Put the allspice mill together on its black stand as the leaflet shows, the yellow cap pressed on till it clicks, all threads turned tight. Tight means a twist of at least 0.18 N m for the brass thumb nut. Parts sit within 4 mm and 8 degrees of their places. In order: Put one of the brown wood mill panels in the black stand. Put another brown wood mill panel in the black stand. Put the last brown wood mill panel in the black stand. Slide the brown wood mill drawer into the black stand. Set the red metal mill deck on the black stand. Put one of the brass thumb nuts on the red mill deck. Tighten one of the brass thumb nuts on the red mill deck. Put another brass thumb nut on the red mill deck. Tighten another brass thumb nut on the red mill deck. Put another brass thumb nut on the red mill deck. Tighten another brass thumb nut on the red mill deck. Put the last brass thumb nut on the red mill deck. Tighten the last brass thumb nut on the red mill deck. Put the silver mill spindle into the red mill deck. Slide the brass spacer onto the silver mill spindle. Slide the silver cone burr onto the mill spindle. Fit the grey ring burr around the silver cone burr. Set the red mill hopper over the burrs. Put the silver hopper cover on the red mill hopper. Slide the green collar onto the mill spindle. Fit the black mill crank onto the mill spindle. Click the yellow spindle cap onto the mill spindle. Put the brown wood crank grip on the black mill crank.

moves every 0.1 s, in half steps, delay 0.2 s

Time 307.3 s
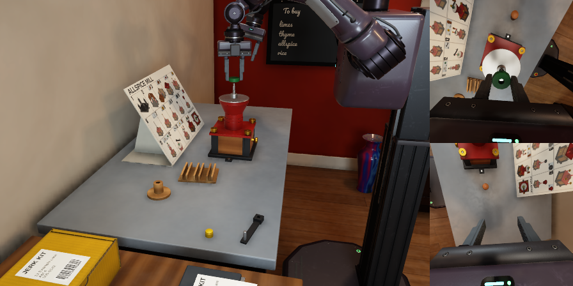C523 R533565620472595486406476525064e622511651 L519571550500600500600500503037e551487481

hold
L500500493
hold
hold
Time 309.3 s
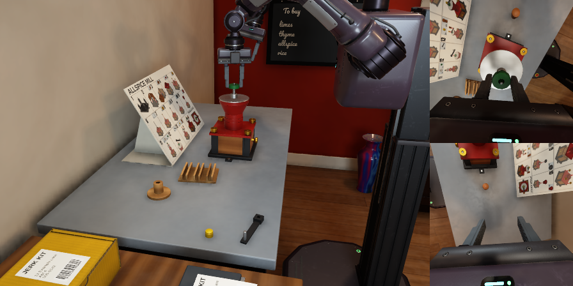C523 R533565620472595486406476525064e622511651 L519578550500600500600500503037e548489481

L502508499
L501508497
hold
hold
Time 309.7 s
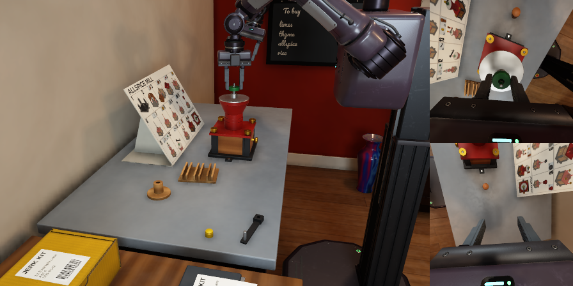C523 R533565620472595486406476525064e622511651 L519579550500600500600500503037e548490481

hold
L502504496
L502508496
L502510496
L502508496500500500513
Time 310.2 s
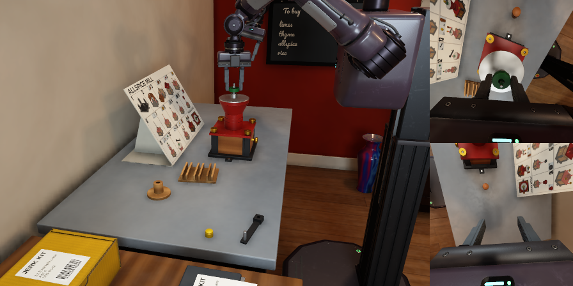C523 R533565620472595486406476525064e622511651 L519581550500600500600500502037e547491481

L502504496
hold
hold
hold
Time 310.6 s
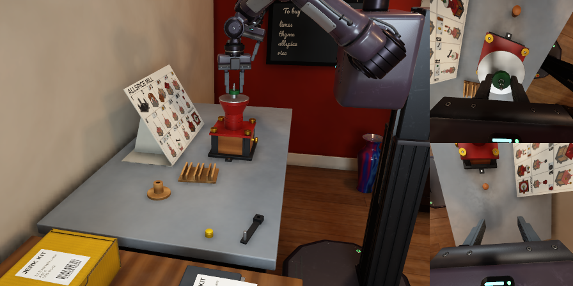C523 R533565620472595486406476525064e622511651 L519582550501600500600499502038e547492481

hold
L502482499500500500494
L502462496
L503442486
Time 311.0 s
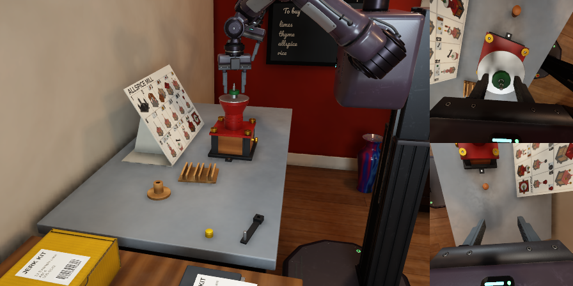C523 R533565620472595486406476525064e622511651 L519581550501600500600499503050e547491481

L503438470500504500500
L500470439500508500500
L499512411500512500500
L497536396500514500500
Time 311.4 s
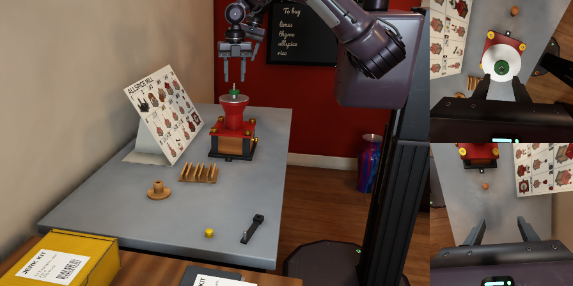C523 R533565620472595486406476525064e622511651 L519570546500600500600500500044e550486478

L496546394500514500500e501510422
L500552397500516500500
L501552398500516500500
L501552398500514500500e498536421
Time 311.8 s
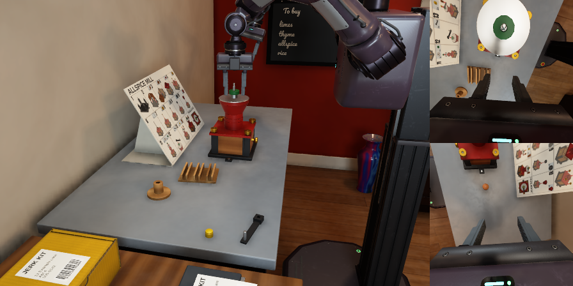C523 R533565619472595486406476525064e622511651 L518579524500600500599500490044e551487460

L500554397500514500500e499544423
L499556395500514500500e502556419
L498554398498514501500e508556422
L499554400498514501500e517556428
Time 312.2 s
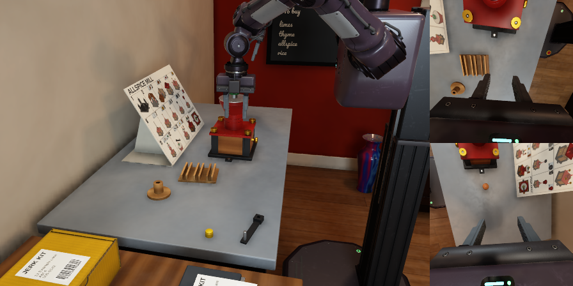C523 R533565620472595486406476525064e622511651 L518591502500600500598500478044e552494441

L499554400500516500500e524560429
L499554400500516500500e530564430
L499556400498514501500e533568435
L498558402498514501500
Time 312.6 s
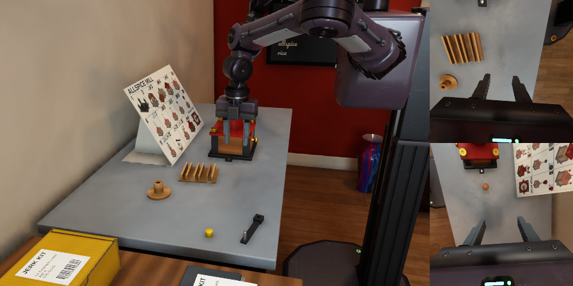C523 R533565620472595486406476525064e622511651 L517603480500600500594500467044e556507423

L500560408500514500500e537560454
L500558425500510500500e530558465
L501554441498508501500e521544477
L499542463498506501500e508526490
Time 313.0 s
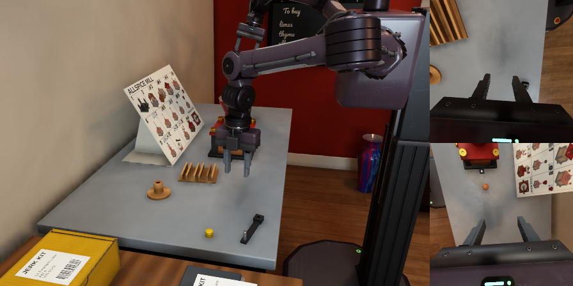C523 R533565619472595486406476525064e622511651 L517617459500600500591500458044e565522410

L499526484
L502512496
hold
hold
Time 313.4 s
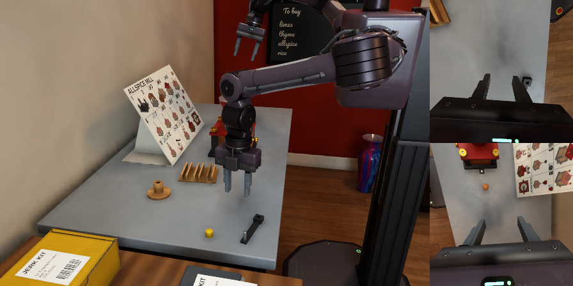C523 R533565619472595486406476525064e622511651 L517625452500600500589500455044e568529407

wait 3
L501498502
L502498503
hold
hold
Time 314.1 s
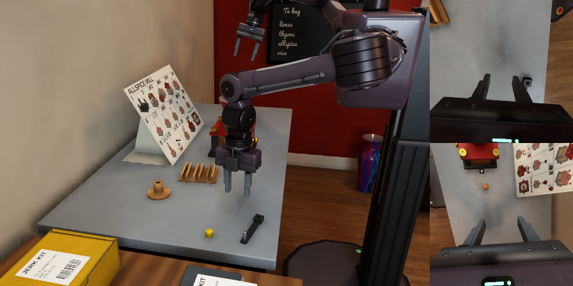C523 R533565619472595486406476525064e622511651 L517625452500600500589500455044e568529407

hold
B496503500
B486510500
B474519500
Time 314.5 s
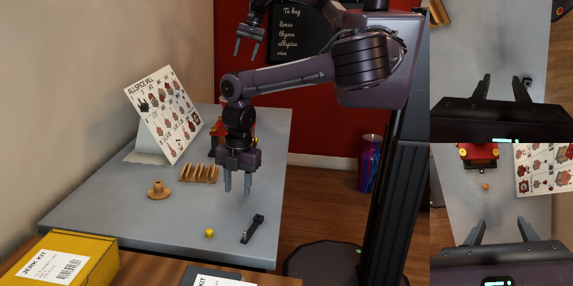C523 R533565619472595486406476525064e622511651 L517625452500600500589500455044e568529407

L507498493 B466525499
B465526499
B472521500
B485511500
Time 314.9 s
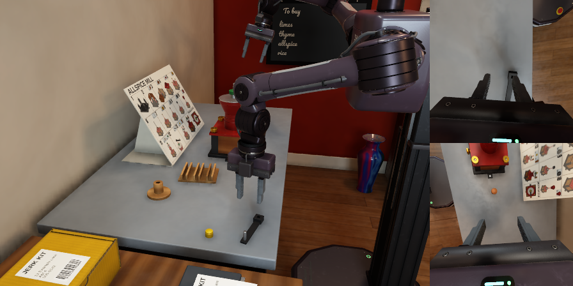C523 R545564606472595487406476525064e634511639 L528625440499600500589500455044e579529394

hold
hold
hold
hold
